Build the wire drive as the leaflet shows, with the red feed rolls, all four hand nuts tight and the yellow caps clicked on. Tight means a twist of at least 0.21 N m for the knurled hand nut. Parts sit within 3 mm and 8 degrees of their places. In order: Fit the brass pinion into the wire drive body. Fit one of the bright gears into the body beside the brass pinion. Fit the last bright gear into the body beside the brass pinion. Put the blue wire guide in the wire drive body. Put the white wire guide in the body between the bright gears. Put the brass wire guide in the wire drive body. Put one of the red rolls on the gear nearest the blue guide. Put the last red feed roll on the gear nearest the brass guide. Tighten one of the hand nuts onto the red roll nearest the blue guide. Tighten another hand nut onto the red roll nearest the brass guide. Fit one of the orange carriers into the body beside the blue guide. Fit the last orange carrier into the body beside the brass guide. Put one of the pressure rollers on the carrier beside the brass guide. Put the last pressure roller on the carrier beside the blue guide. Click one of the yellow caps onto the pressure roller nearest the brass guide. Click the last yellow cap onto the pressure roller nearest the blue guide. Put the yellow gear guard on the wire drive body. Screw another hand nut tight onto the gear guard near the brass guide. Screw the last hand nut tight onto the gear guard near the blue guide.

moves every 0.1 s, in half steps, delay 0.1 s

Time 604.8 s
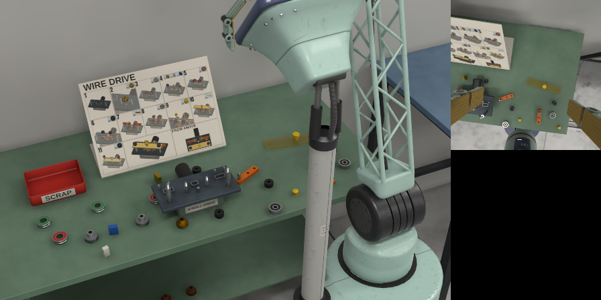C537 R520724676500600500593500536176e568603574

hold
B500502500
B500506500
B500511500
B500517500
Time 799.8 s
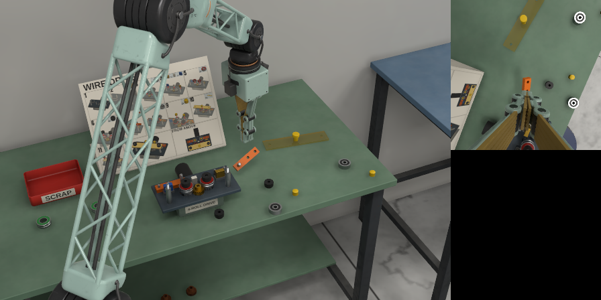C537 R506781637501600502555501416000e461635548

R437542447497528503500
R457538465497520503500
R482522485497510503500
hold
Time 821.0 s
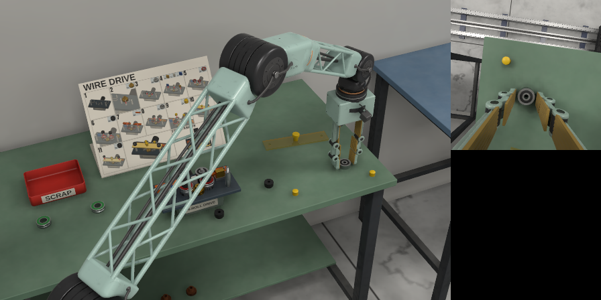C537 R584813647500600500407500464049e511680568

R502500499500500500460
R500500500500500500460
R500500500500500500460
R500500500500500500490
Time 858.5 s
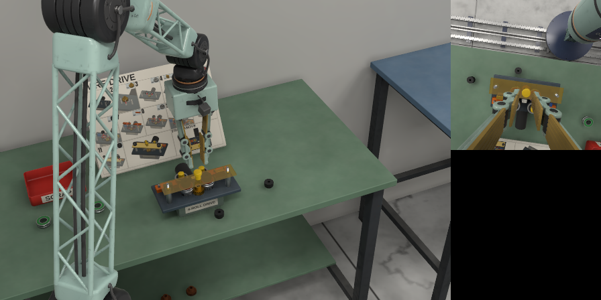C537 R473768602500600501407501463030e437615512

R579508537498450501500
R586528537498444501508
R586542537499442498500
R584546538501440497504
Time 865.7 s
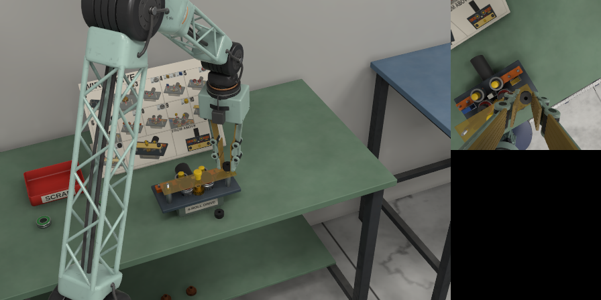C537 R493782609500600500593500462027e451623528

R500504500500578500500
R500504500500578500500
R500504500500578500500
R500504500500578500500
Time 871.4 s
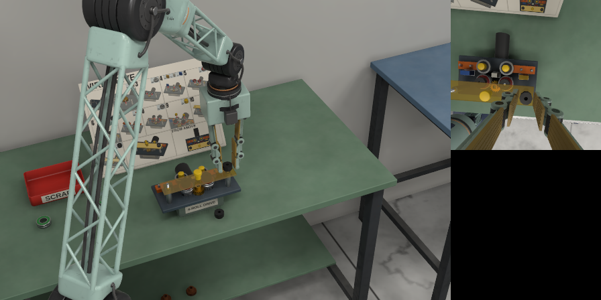C537 R493782609500600500593500537036e451623529

R500500500500418500500
R500500500500416500500
R500500500500418500500
R500500500500418500500
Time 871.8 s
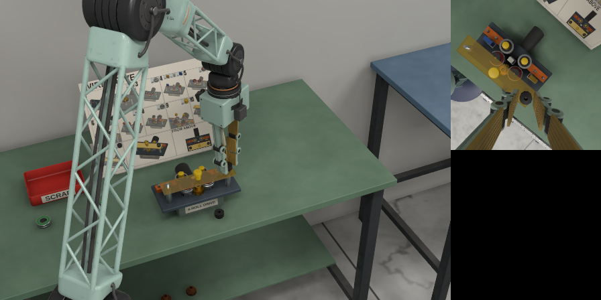C537 R493782609500600500553500585036e451623529

R500500500500418500500
R500500500500418500500
R500500500500418500500
R500500500500416500500
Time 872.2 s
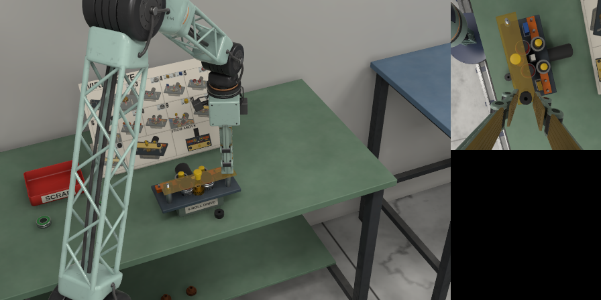C537 R493782609500600500493500600036e451623529

R500500500500416500500
R500500500500430500500
R500500500500464500500
hold
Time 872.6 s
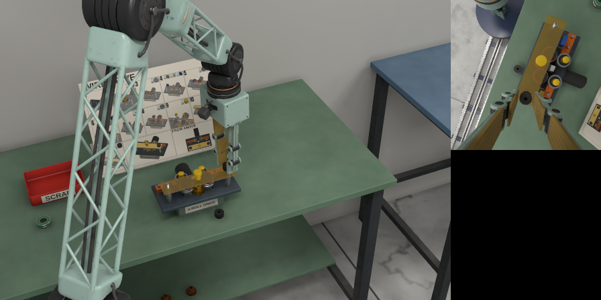C537 R493782609500600500439500579036e451623529

hold
R500500500500500500464
hold
hold
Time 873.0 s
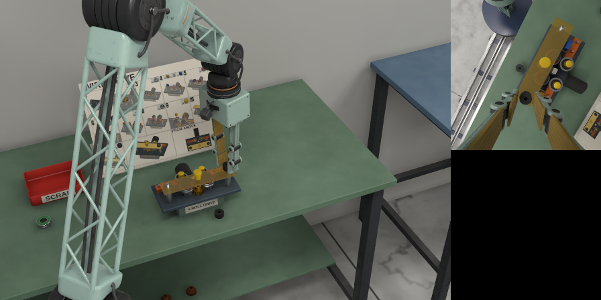C537 R493782609500600500435500576035e451623529

hold
hold
hold
R500500500500514500500
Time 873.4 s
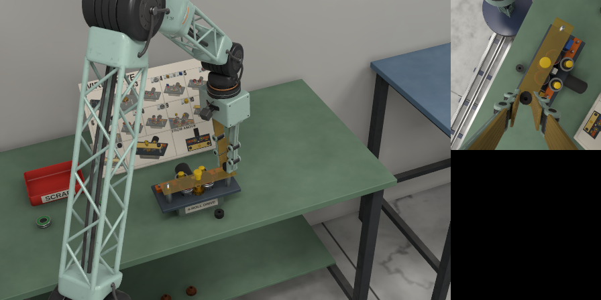C537 R493782609500600500435500576027e451623529

R500500500500544500500
R500500500500568500500
R500500500500578500500
R500500500502580499500
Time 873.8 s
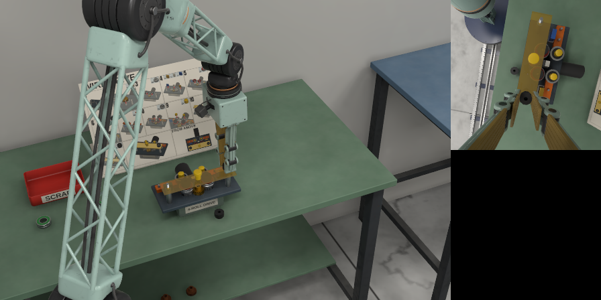C537 R493782609500600500466500594027e451623529

R500500500502578499500
R500500500500578500500
R500500500500578500500
R500500500500578500500
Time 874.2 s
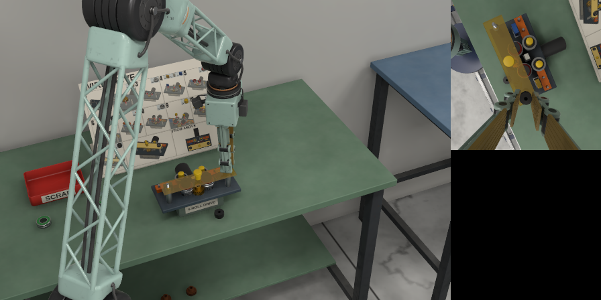C537 R493782609500600500525500597027e451623529

R500500500500578500500
R500500500500578500500
R500500500500578500500
R500500500500578500500
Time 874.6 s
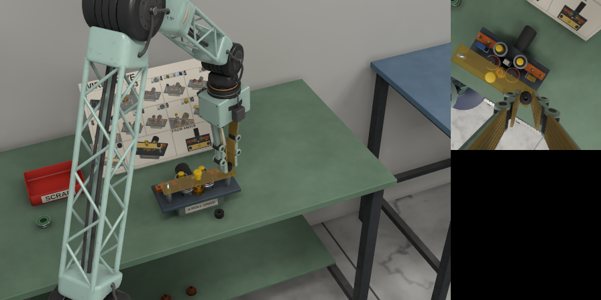C537 R493782609500600500575500566027e451623529

R500500500500578500500
R500500500500578500500
R500500500500578500500
R500500500500580500500
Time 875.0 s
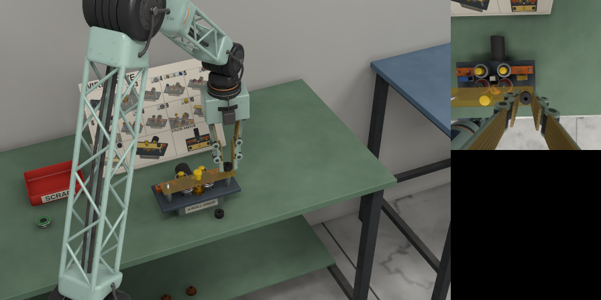C537 R493782609500600500599500513027e451623529

R500500500500580500500
R500500500500578500500
R500500500500578500500
R500500500500578500500
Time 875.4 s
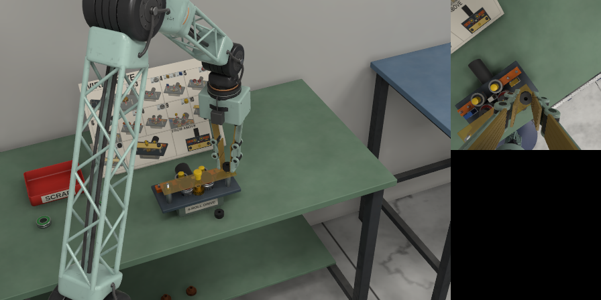C537 R493782609500600500589500455027e451623529

R500500500500578500500
R500500500500578500500
R500500500500578500500
R500500500500578500500
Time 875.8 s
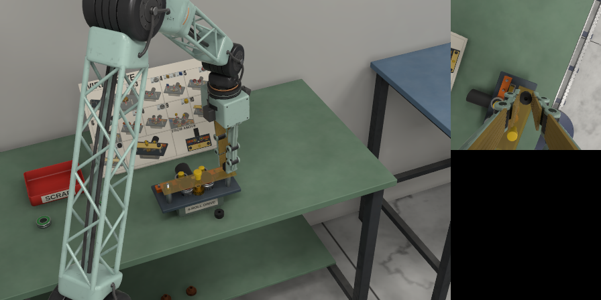C537 R493782609500600500548500412027e451623529

R500500500500580500500
R500500500500580500500
R500500500500578500500
R500500500500578500500
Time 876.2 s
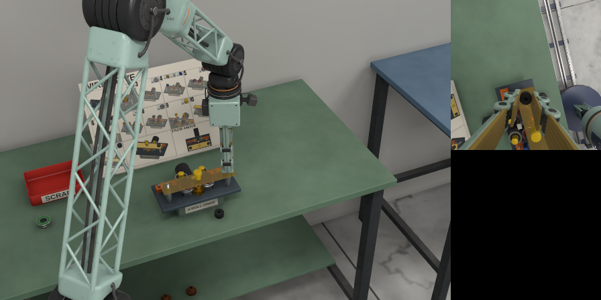C537 R493783609500600500490500400027e451623529

R500500500500578500500
R500500500500578500500
R500500500500578500500
R500500500500580500500
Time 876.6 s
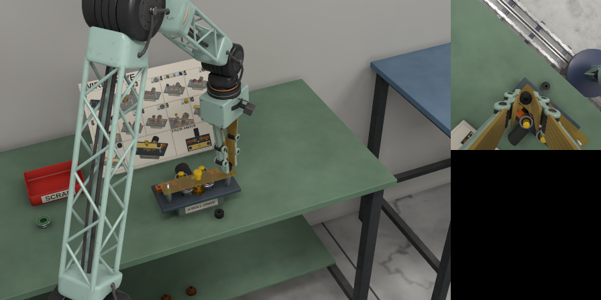C537 R493783609500600500437500423027e451623529

R500500500500578500500
R500500500500578500500
R500500500500578500500
R500500500500578500500
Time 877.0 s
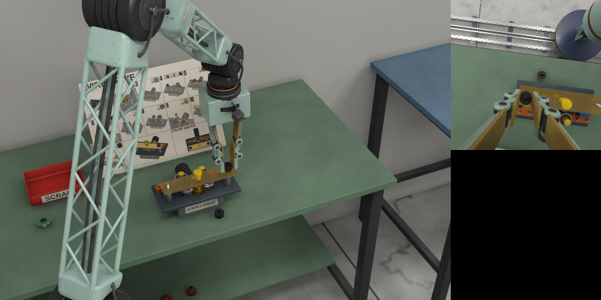C537 R493783609500600500404500472027e451623529

R500500500500578500500
R500500500500566500500
R500500500500536500500
hold
